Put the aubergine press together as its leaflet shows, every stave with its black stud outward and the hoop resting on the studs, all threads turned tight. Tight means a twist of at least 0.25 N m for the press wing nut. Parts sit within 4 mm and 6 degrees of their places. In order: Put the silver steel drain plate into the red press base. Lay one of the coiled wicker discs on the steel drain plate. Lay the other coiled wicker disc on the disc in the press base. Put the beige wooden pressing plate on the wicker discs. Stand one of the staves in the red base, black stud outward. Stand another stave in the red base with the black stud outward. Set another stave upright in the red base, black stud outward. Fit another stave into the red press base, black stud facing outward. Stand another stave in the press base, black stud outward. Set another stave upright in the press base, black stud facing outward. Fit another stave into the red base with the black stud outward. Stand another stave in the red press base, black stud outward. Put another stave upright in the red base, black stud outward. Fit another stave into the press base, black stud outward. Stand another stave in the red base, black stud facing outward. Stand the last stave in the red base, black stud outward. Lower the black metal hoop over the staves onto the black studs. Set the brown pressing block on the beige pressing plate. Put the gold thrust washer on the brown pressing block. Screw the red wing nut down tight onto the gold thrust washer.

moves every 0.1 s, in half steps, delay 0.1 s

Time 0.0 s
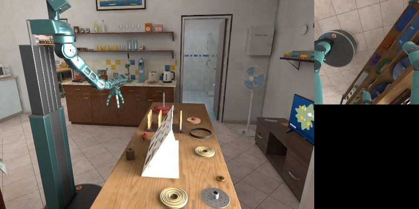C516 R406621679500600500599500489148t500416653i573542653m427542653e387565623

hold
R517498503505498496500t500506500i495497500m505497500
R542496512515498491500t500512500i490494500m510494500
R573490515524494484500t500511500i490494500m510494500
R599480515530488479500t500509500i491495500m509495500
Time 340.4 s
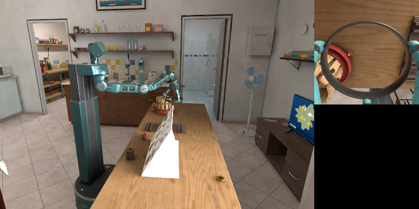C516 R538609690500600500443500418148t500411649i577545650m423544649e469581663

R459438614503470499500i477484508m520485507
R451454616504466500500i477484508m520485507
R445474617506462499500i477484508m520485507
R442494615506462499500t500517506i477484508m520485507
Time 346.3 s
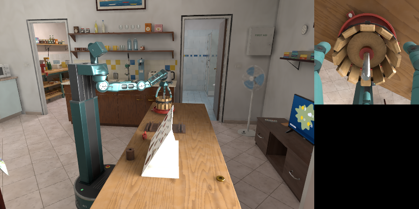C516 R517614736500600501489501401148t500417653i572542652m428541653e460580689

R545492443502518494500t500510500i490494500m510494500
R550490435502520494500t500508499i491495499m509495499
R552490424502520494500t500506500i490494500m509495500
R553490415499522494500t500505500i490494500m510494500
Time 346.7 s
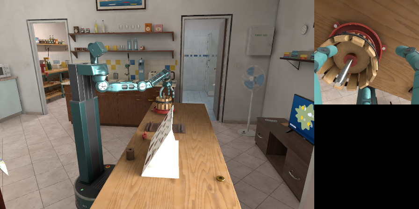C516 R528612722505600502475504403118t500431652i557533652m442533652e464580681

R554490399499524494500t500506500i490494500m510494500
R554488388499526494500t500507500i490494500m510494500
R552490377498526496500t500508500i490494500m510494500
R547488373495526497500t500509500i490494500m510494500
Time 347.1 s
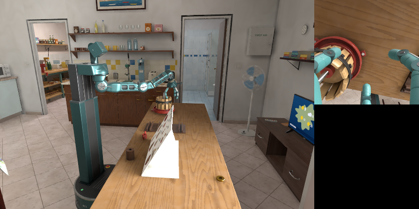C516 R540610698509600500457504410094t500439653i545526653m454526653e468578669

R539486371495526497500t500509500i496498500m504498500
R533486369497526498500t500509500i496498500m504498500
R527484368497526498500t500508500
R519482368494526498500t500502499i496498499m504498499
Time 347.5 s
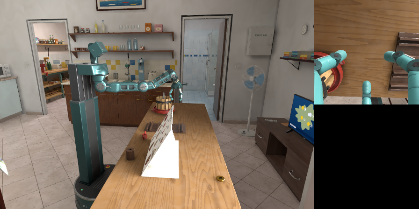C516 R546607674509599496443502418079t500449653i540523653m460523653e470576658

R510478367493526500500t500513498i482489495m519489495
R502474369492528502500t500504500i499500500m501500500
R491466371493530503500t500509499i492495498m508495498
R482460375493534503500t500498501i509505502m491505502
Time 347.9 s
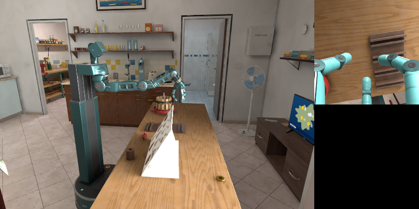C516 R548601642507599489425498434061t500458652i532518651m468518651e470570642

R468456378491538504500
R458452383491542504500t500496501
R444452389490546501500
R432452394492548497500
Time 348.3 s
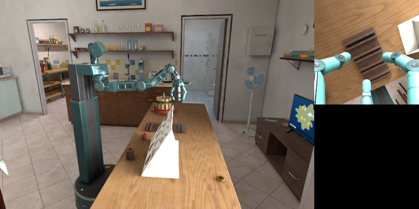C516 R539591616501598482409493460071t500456653i538522652m462522652e469570631

R423460397495548492500
R417468398497550486500
R413482398499548483500
R411494397503544481500
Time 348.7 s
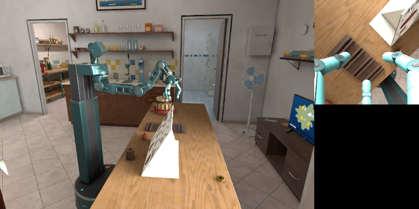C516 R524584597503598480400501490072t500456653i538522652m462522652e466578623

R415508402505538482500
R422518410505532484500
R431522421505526489500
R439524431504522493500
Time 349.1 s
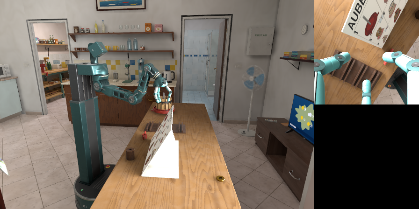C516 R507586577511598481403514517072t500456653i538522652m462522652e458590608

R444530434507520497500
R445536430506518499500
R442546419507520500500
R437558408509522501500
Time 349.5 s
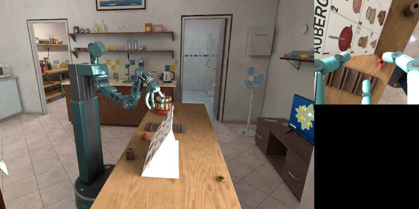C516 R493595560511598484407516534072t500456653i538522652m462522652e446599596

R438568404511522502500
R439572402510520504500
R442574404511520505500
R444578405511518505500
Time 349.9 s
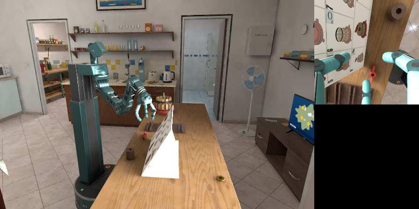C516 R479610539506599492414510549072t500456653i538522652m462522652e434604587

R444580405508518505500
R444582408507518504500
R446580414507516504500
R449574420504514505500
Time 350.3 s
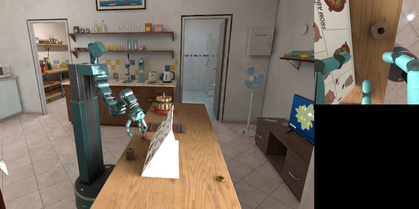C516 R467627520502600498420503560072t500456653i538522652m462522652e424605581

R458562436502512504500
R467548451501510503500
R480526471
R495508490
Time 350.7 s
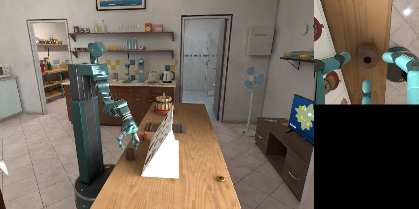C516 R460638509500600500425500566072t500456653i538522652m462522652e420602577

hold
hold
R502500501500500500500
R500500500
R500508500t500505493i496498493m504498493
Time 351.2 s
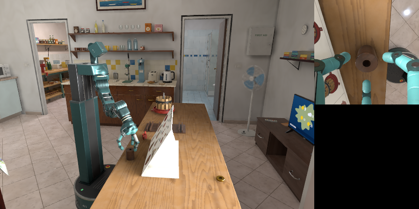C516 R460638509500600500425500566072t500456653i538522652m462522652e420602577

R500524500
R499540502t500505493i496498493m504498493
R499546502t500505493i496498493m504498493
R500536500i496498493m504498493
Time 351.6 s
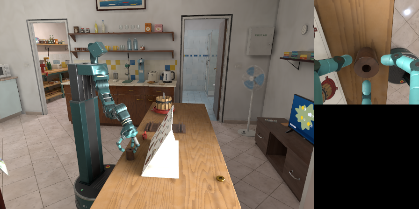C516 R460645509500600500425500566058t500462644i532519644m468519644e419606578

R500518500t500503495i496498493m504498493
Ri496498496m504498496
Rt500502498i496498498m504498498
Rt500502497i496498499m504498499
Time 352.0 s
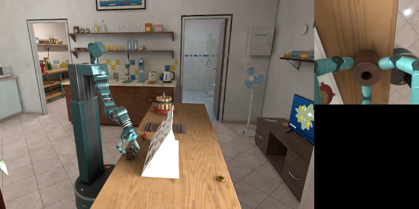C516 R460648509500600500425500566049t500466639i528516637m472516637e419607579

Rt500503498
Rt500502501i497499498m502499498
Rt500509498i489494493m511494493
Rt500515494i482489487m518490487
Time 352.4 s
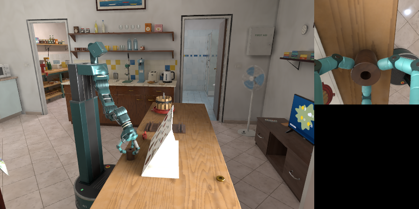C516 R460648509500600500425500566045t500467639i526515636m474515636e419607579

Rt500517492i480488487m520488487
Ri481489488
Rm519489488
hold
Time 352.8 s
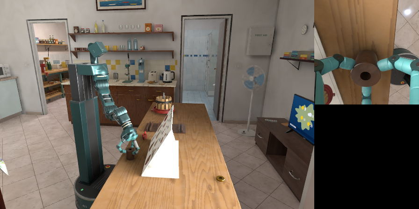C516 R460648509500600500425500566044t500469638i526515635m475515635e419607579

R500486500
R502462501
R507440511500498500500
R519428531500494500500
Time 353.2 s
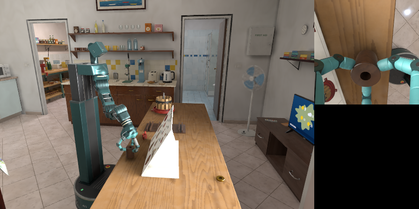C516 R460641510500600500424500565044t500469638i526515635m475515635e420604578

R536426556499488502500
R554432584499482502500
R564444604499480502500
R568452614499478502500
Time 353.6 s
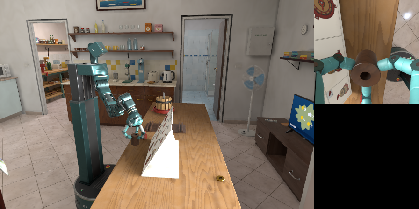C516 R468628523500600499419501558044t500469638i526515635m475515635e424605581

R569458619496476502500
R567464623497476501500
R565470622497478501500
R564472620497478501500
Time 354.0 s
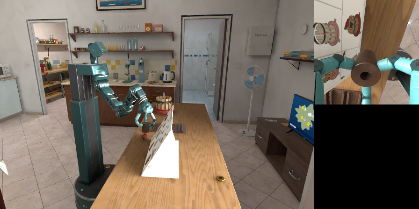C516 R484618551500600495409502542044t500469638i526515635m475515635e438610594

R561476614498478499500
R553482600498480499500
R549486588500482500500
R545486583500484500500
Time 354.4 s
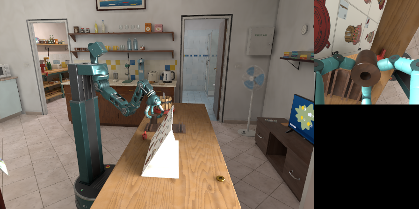C516 R495614571501600493404503529044t500469638i526515635m475515635e445610602

R549486588500484500500
R556484599500480500500
R563484610499478502500
R565482619501476503500
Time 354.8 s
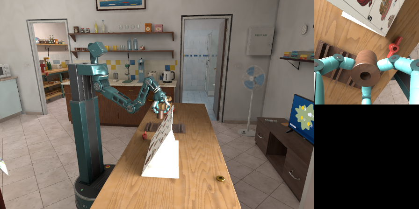C516 R506611590501600493401503516044t500469638i526515635m475515635e453609613

R561482624501474506500
R558480626501474506500
R554480628503472507500t500516492i481490489
R548480630503472507500
